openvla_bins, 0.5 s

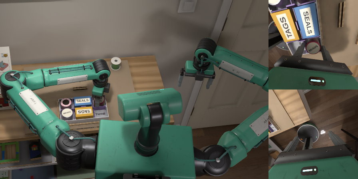R 252 -21 1679, -10 62 78, 99 8 6, 110. L -167 45 1885, -10 63 77, 18 -75 63, 60. Base. Camera 1570, 10 -62 -78

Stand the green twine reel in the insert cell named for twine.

128 128 128 128 128 128 255 148 69 147 125 148 153 138 128 128 128
